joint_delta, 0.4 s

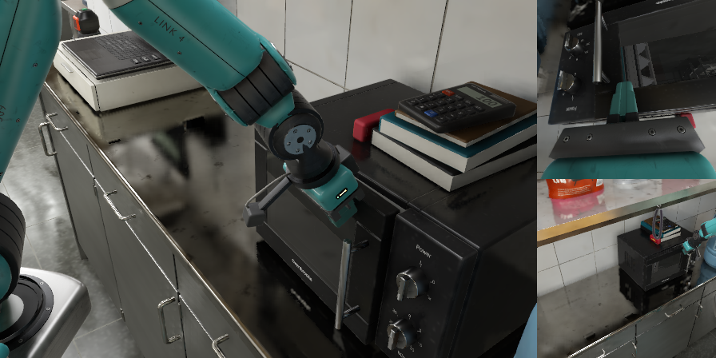R joints 62 19 124 -6 7 -10, 472 -490 251, 33 -38 -86, 76 65 0, 0. Torso joints 952. Camera -123 -497 682, 83 16 -54, 19 -98 0

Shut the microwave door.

R493524459504518509500
